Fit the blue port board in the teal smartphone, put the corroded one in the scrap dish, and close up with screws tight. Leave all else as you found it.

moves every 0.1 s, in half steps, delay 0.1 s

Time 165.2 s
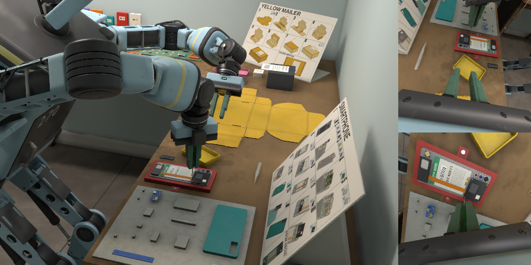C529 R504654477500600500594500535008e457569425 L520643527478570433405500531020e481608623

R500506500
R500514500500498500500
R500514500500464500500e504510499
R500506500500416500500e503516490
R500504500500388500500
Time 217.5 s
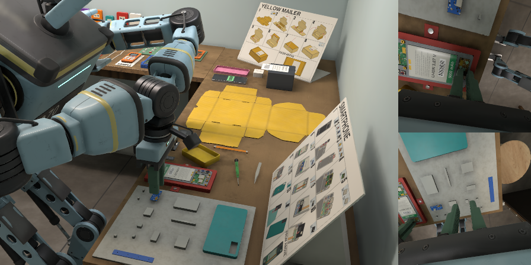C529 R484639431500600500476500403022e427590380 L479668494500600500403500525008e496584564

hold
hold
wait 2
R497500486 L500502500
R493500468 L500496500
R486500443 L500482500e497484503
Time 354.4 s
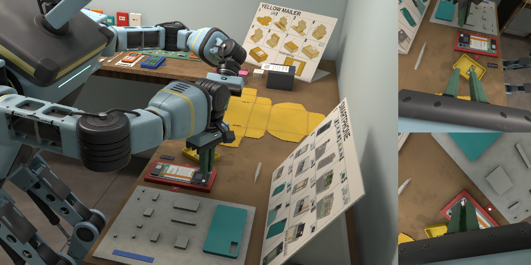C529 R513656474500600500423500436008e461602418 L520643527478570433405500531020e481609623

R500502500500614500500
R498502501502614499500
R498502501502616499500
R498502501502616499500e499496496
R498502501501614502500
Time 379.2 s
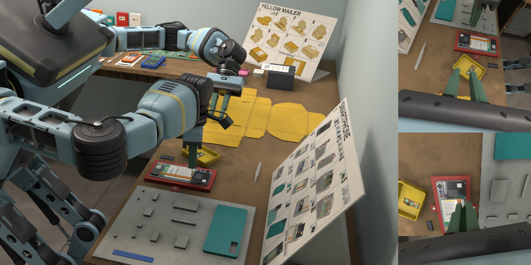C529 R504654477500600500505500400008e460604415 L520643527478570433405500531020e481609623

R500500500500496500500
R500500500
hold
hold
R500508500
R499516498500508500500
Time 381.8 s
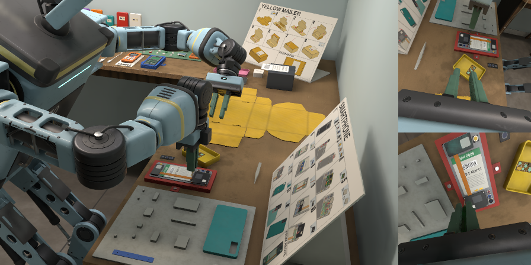C529 R504656477501600500546500589008e460610415 L520643527478570433405500531020e481609623

R500500500500604500500
R500492500500566500500
R500484500500516500500
R502488499500456500500e501468496
R500496500500410500500e501468496
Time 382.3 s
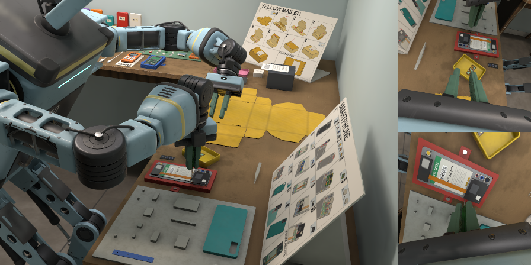C529 R504654477500600500592500538008e460609415 L520643527478570433405500531020e481609623

R500498500500390500500
R500500500500388500500
R502500499500388500500
R500500500500388500500
R500500500499388498500
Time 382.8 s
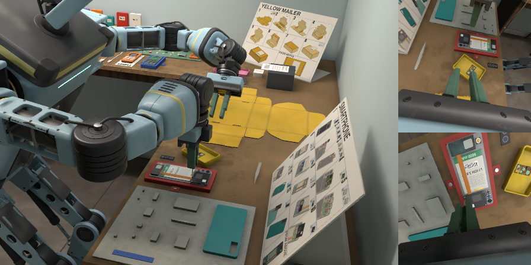C529 R504654477500600500520500598008e460605415 L520643527478570433405500531020e481609623

R500500500499386498500
R500500500500386500500
R500500500498388501500
R500500500498388501500
R500500500500388500500
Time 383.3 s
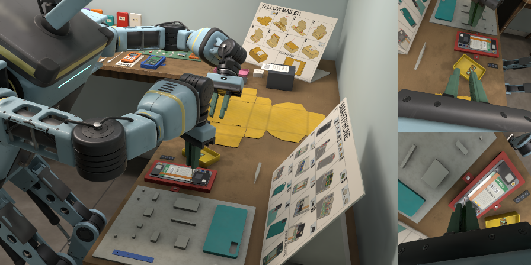C529 R504654477500600500418500557008e460604415 L520643527478570433405500531020e481609623

R500500500500388500500
R500500500500388500500
R500500500500386500500
R500500500500386500500
R500500500500388500500e499490498
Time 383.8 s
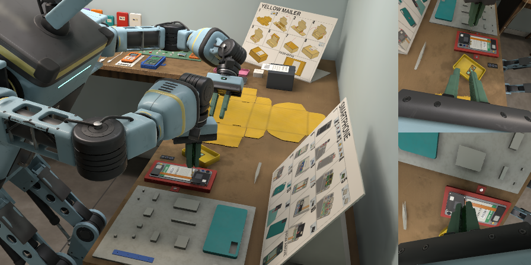C529 R504654477500600500406500465008e460604415 L520643527478570433405500531020e481609623

R500500500500388500500
R500500500498388501500
R500500500497388499500
R500500500499394498500
R500500500500434500500
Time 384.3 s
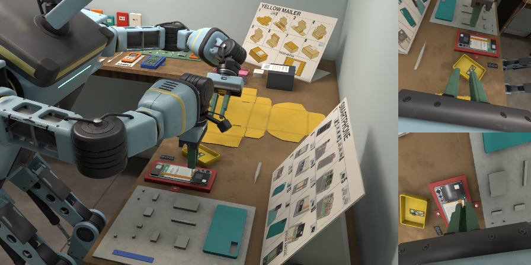C529 R504654477500600500485500401008e460603415 L520643527478570433405500531020e481609623

hold
hold
R500500500500500500500
hold
hold
R498508501
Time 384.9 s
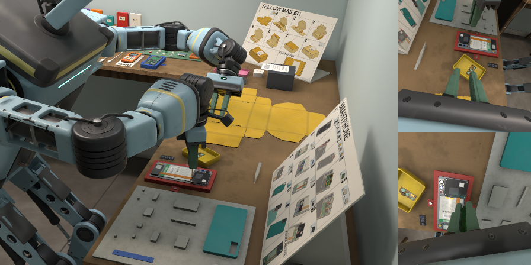C529 R504654477500600500514500401008e460603415 L520643527478570433405500531020e481609623

R498516501500508500500
R500512500500546500500
R500504500500590500500
R500502500500610500500
R500502500502612499500
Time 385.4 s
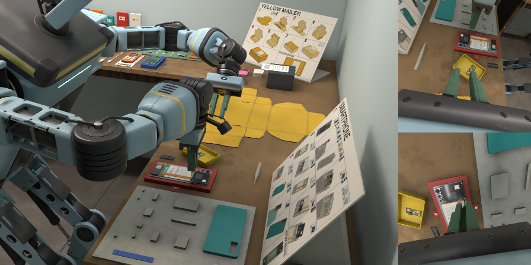C529 R504656477500600499469499405008e460605415 L520643527478570433405500531020e481609623

R500502500502612499500
R500502500503612501500e499498498
R500502500501612502500
R499502498500614500500
R499502498500612500500
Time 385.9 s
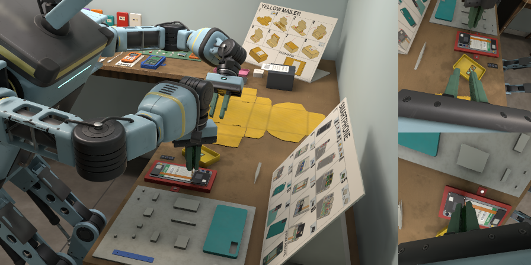C529 R504656477500600500402500481008e460605415 L520643527478570433405500531020e481609623

R499502498502612499500
R500502500500614500500
R500502500501614502500
R500502500501612502500
R500502500500612500500
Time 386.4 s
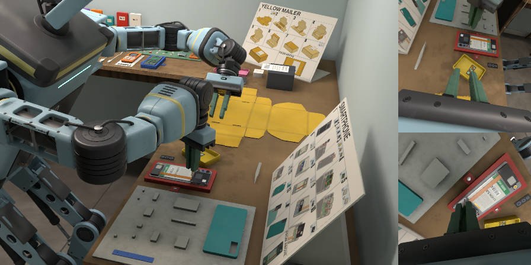C529 R504656477500600500436500577008e460606415 L520643527478570433405500531020e481609623

R500502500500614500500e500498500
R500502500500614500500
R500502500500612500500
R500502500500612500500
R500502500500612500500
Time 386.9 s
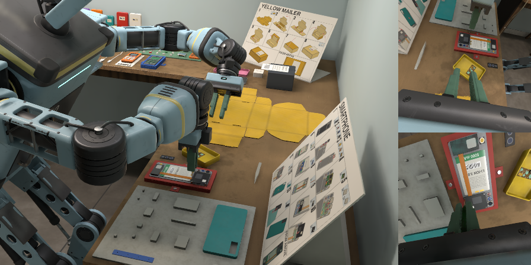C529 R504656477500600500536500593008e460607415 L520643527478570433405500531020e481609623

R500500500500612500500
R500500500502606499500
R500492500502566499500
R500486500500516500500
R500488500500456500500
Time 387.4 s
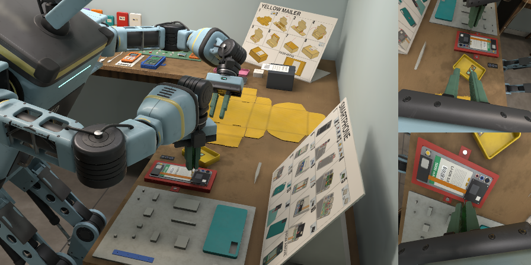C529 R504655477500600500593500537008e460609415 L520643527478570433405500531020e481609623

R500496500498410501500
R500498500498390501500
R500500500500386500500
R500500500500388500500
R500500500500388500500
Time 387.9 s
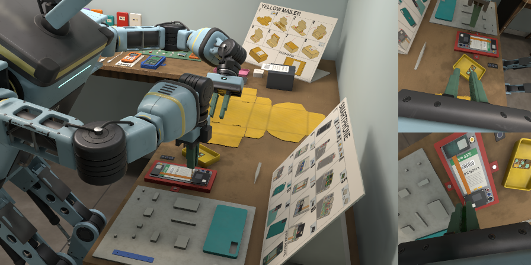C529 R504654477500600500531500595008e460607415 L520643527478570433405500531020e481609623

R500498500500388500500
R500500500499388498500
R500500500499386498500
R500500500500386500500
R500500500500388500500
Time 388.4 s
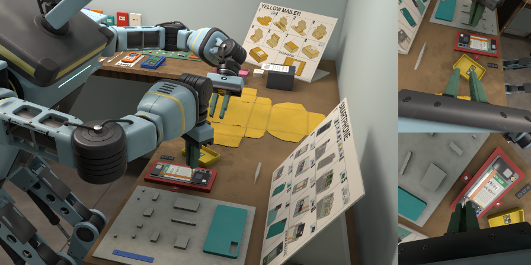C529 R504654477500600500431500573008e460606415 L520643527478570433405500531020e481609623

R500500500498388501500e499492498
R500500500498386501500
R500500500500386500500
R500500500500388500500
R500500500500388500500
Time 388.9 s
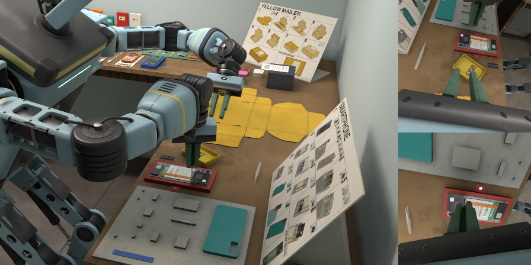C529 R504654477500600500403500475008e460605415 L520643527478570433405500531020e481609623

R500500500500386500500
R500500500500388500500
R500500500497388499500
R500500500497386499500
R500500500500394500500
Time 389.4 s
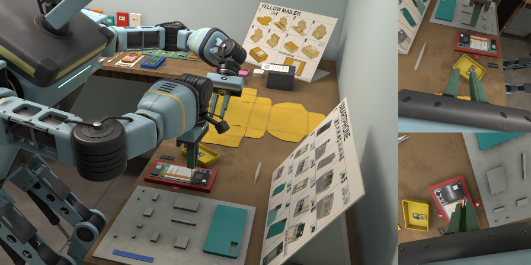C529 R504654477500600500475500403008e460605415 L520643527478570433405500531020e481609623

R500500500500434500500
hold
hold
hold
R500508500
R502516499500508500500
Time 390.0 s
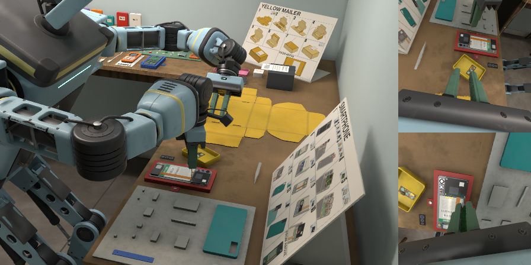C529 R503654477500600500515500401008e460604415 L520643527478570433405500531020e481609623

R502514499501546502500e500502500
R501504502501590502500
R500502500500610500500
R500502500502614499500
R500502500502614499500
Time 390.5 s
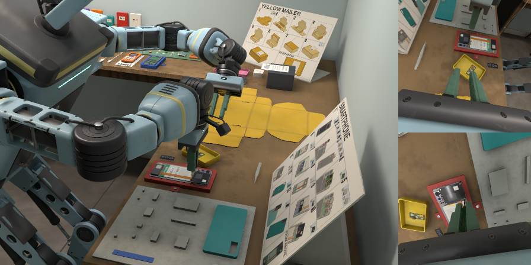C529 R504656477500600500460499408008e460605415 L520643527478570433405500531020e481609623

R500502500500614500500
R500502500500612500500
R500502500500612500500
R500502500502614499500
R500502500502614499500e499500498
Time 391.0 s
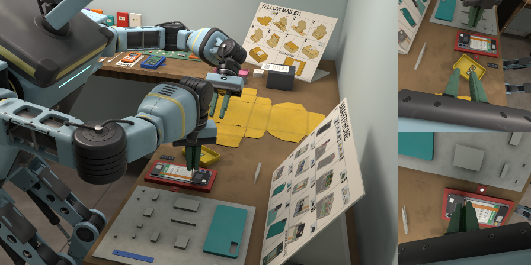C529 R504656477500600499400500492008e460607415 L520643527478570433405500531020e481609623

R500502500502614499500
R500502500501614502500
R500502500501614502500
R498502501500614500500
R498502501500612500500
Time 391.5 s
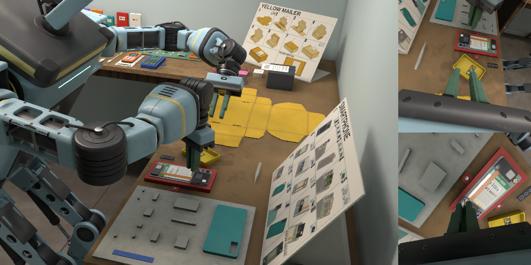C529 R504656477500600500446500584008e460607415 L520643527478570433405500531020e481609623

R500502500502614499500
R500502500502614499500
R500500500500614500500
R500500500501614502500e501500502
R500500500503614501500
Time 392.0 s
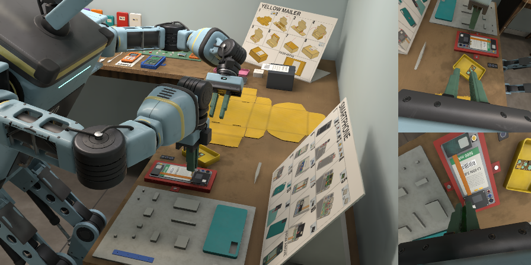C529 R504656477500600500548500588008e460610415 L520643527478570433405500531020e481609623

R500500500500612500500
R500500500500606500500
R500492500500566500500
R500484500
R500488500500504500500
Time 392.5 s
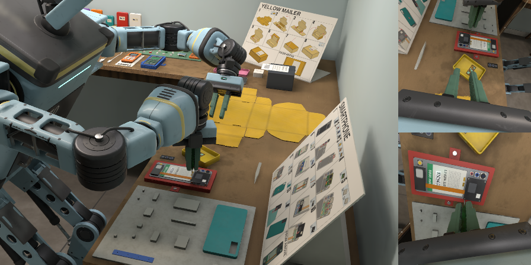C529 R504655477500600500599500514008e460610415 L520643527478570433405500531020e481609623

R500496500
hold
hold
R500500500500452500500
R502500499500404500500
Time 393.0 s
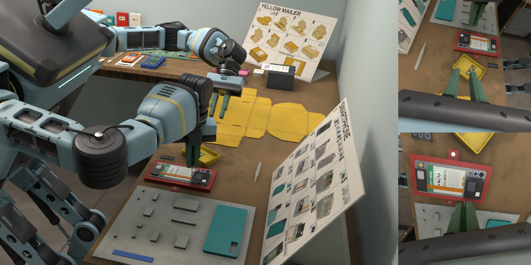C529 R504654477500600500599500517008e460609415 L520643527478570433405500531020e481609623

R502500499500388500500
R500500500500390500500
R500500500500428500500
R500500500500472500500
hold
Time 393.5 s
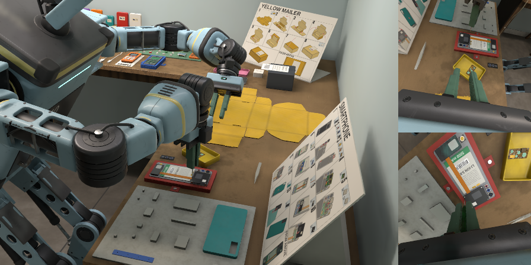C529 R504654477500600500553500585008e460608415 L520643527478570433405500531020e481609623

hold
R500510500
R500516500500508500500
R499512498500550500500
R499504498500594500500
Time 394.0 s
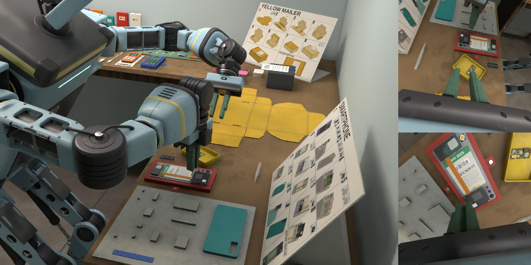C529 R504656477500600500558500581008e460609415 L520643527478570433405500531020e481609623

R500502500500614500500
R500500500500608500500e501500502
R500494500500568500500
R500486500500524500500
R500488500
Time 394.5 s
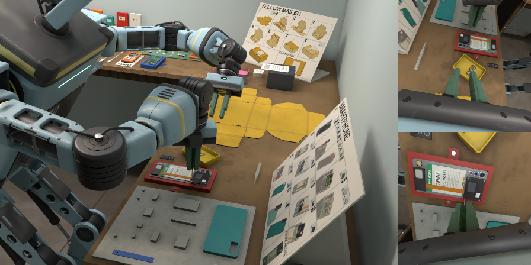C529 R504655477500600500599500513008e460610415 L520643527478570433405500531020e481609623

R500494500
hold
hold
R500500500500454500500e501474496
R500500500500406500500
R500500500500388500500
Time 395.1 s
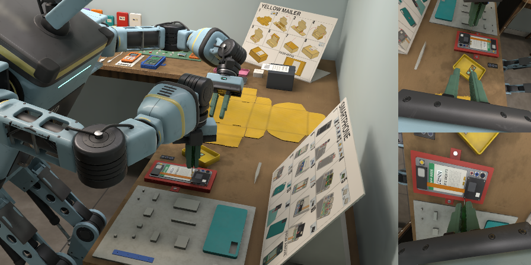C529 R504654477500600500596500527008e460607415 L520643527478570433405500531020e481609623

R500502500500388500500
R500500500500388500500
R500500500498390501500
R500500500497422499500
R500500500500466500500
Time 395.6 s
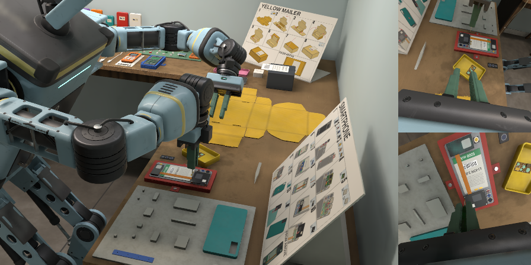C529 R504654477500600500524500597008e460606415 L520643527478570433405500531020e481609623

hold
hold
R500508500
R501514502500508500500
R500512500500548500500
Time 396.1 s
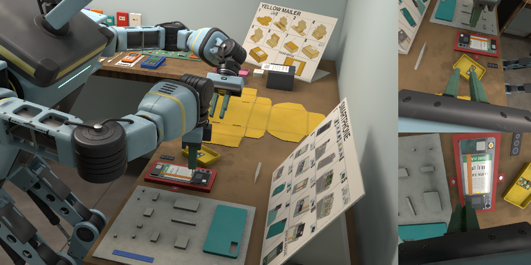C529 R504655477500600500510500600008e460606415 L520643527478570433405500531020e481609623

R500504500500590500500e499500498
R500502500500608500500
R500502500500612500500
R500502500500612500500
R500500500500610500500
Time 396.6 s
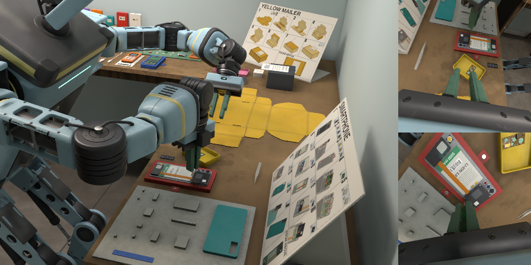C529 R504656477500600500577500564008e460607415 L520643527478570433405500531020e481609623

R500494500500578500500
R500486500500534500500
R500486500
hold
hold
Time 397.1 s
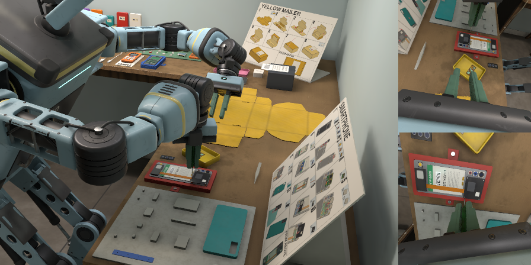C529 R504654477500600500599500513008e460607415 L520643527478570433405500531020e481609623

R500482500502496499500
R500468500502488499500
R503472501506462498500
R503486503509436495500
R504494505512422492500
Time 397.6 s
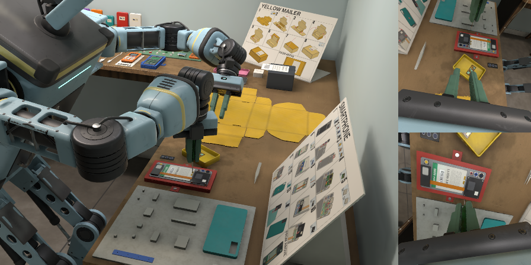C529 R504649477501600502596499526008e460605414 L520643527478570433405500531020e481609623

R505498507511418490500
R504498505511416488500
R504498505510416486500
R504498505509416482500e490502482
R504498505508416480500
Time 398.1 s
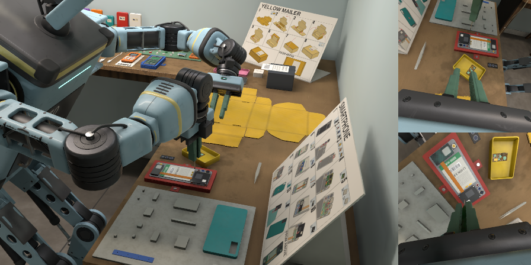C529 R505648478504599514550485585008e457607410 L520643527478570433405500531020e481609623

R504496505509418478500
R504496505509418478500
R503498503506418475500
R504498505505418473500
R504496505506420470500
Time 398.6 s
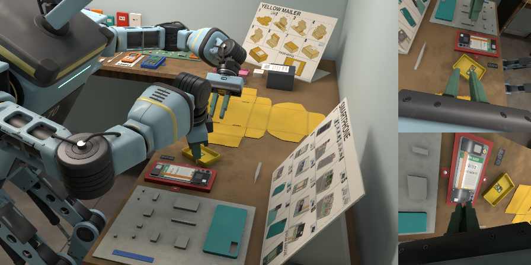C529 R506647479509596527472476593008e455609406 L520643527478570433405500531020e481609623

R504496505506420468500
R504496505504420464500
R504496505502422463500
R504496505502424463500
R504496505503424461500
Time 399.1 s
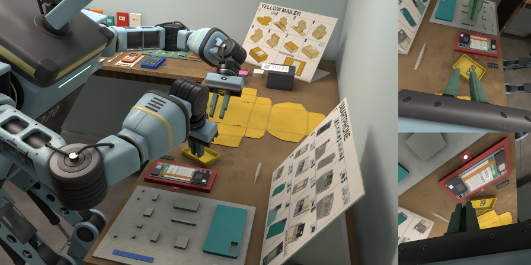C529 R507646481513591539411493545008e452613403 L520643527478570433405500531020e481609623

R504498505502424459500
R504496505502426457500 L499500496
R504496505500428453500 L496500482
R503496503500428451500 L492498460
R503496503500430451500e490510489 L484496425e528494458
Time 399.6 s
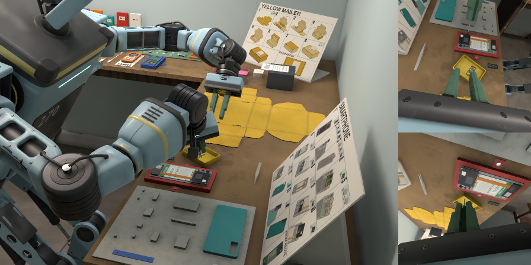C529 R508645482516585550408531477008e449617400 L519643526478570433405500531020e482609622

R503496503499432449500 L477496398e538492440
R505496502499434449500 L473496387e540494428
R503496503498440452500 L474498390500500500500
R501498504498458465500 L478508414
R503498503500474477500 L483518440
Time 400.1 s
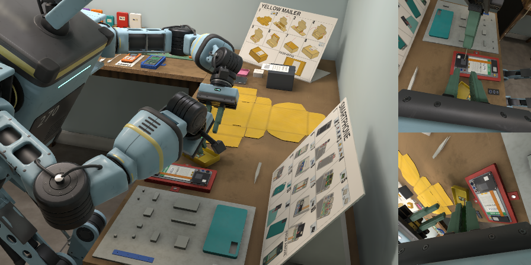C529 R509644483519577561465564431008e446621398 L513642497477571433405500532020e492608603

R501498502500486487500 L488524460
R500500500 L491528469
L494524477
L497518484
L497508492
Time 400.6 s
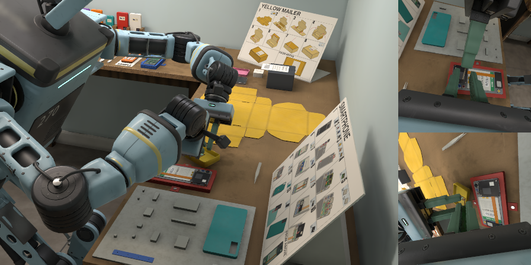C529 R510644483520575563477566428008e446622398 L510648488478571433405500532020e494611597

L499502498500500500480
hold
hold
hold
hold
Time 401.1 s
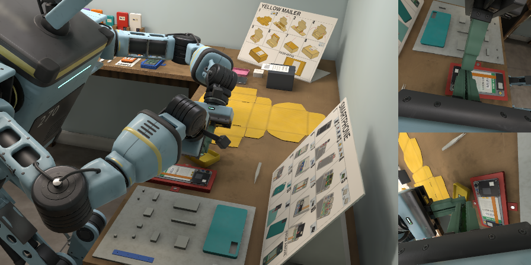C529 R510644483520575563476566428008e446622398 L510649487478571433405500532001e494611597

hold
R500500500500500500528
hold
hold
hold
R499496496
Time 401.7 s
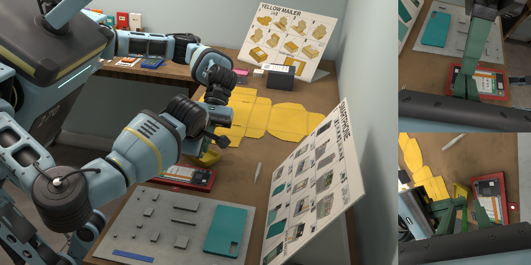C529 R510644483520575563477566428036e446622398 L510649487478571433405500532001e494611597

R497490491
R495478480
R492464471
R489454464
R487450458
